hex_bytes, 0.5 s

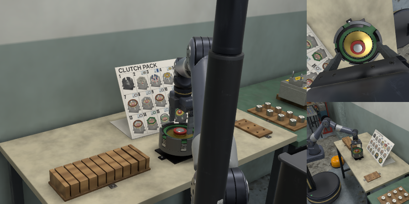R 130 628 1331, 0 100 0, 50 0 -87, 110. Base. Camera 749, 2 38 93, 100 -5 0

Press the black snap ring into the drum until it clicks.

80080788D800800800001800800800
